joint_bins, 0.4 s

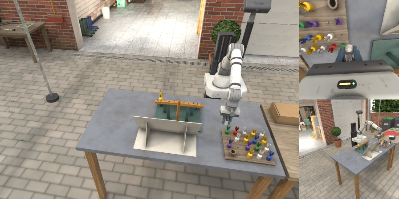R joints 8 38 77 0 65 -5, 682 -84 160, 0 0 -100, -5 -100 0, 25. Torso joints 422. Base. Camera 1703 -466 1126, -78 -10 -62, -11 99 -1

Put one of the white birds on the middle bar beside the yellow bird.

155 109 140 128 135 101 40 128 128 128 128
